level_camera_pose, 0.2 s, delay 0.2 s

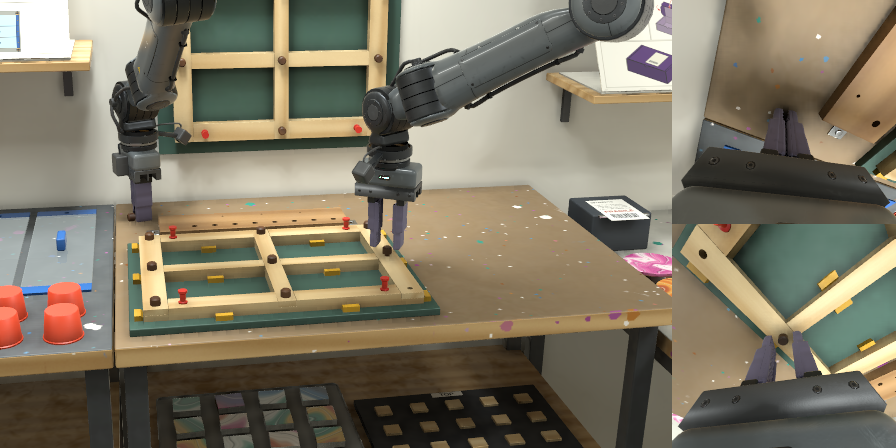R 89 549 1491, 0 100 1, -95 0 31, 26. L -341 596 1731, 0 100 0, 46 -1 -89, 7. Base. Camera 608, 1 33 94, 100 -2 0
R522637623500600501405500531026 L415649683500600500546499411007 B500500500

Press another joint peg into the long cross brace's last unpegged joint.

R518639624 L415649683500600500546499411000
